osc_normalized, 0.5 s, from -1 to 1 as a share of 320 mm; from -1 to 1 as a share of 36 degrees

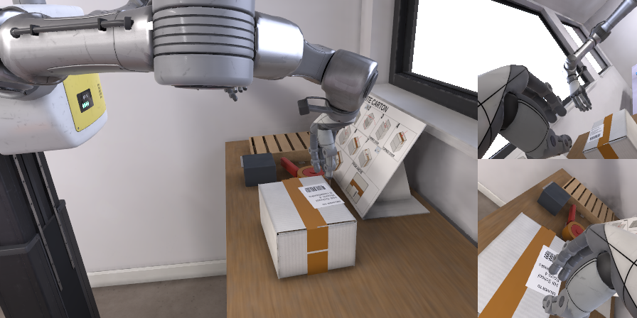R 636 -127 1032, 0 -9 -100, -4 100 -9, 30, tips 15 28 134, 25 73 135, 7 73 135, -11 74 131. L 476 334 1122, 24 -70 -68, -25 63 -74, 26, tips 15 -29 134, 25 -72 135, 6 -72 135, -11 -72 131. Base. Camera 429 -822 1365, 3 92 -38, 99 -7 -9

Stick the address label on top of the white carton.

[0.000, 0.174, -0.181, 0.000, 0.000, 0.000, 0.43, 0.000, 0.000, 0.000, 0.000, 0.000, 0.000, 0.000, 0.000, 0.000, 0.000, 0.000, 0.000, 0.000, 0.000, 0.000, 0.000, 0.000, 0.000, 0.50, 0.000, 0.000, 0.000, 0.000, 0.000, 0.000, 0.000, 0.000, 0.000, 0.000, 0.000, 0.000, 0.000, 0.000, 0.000]
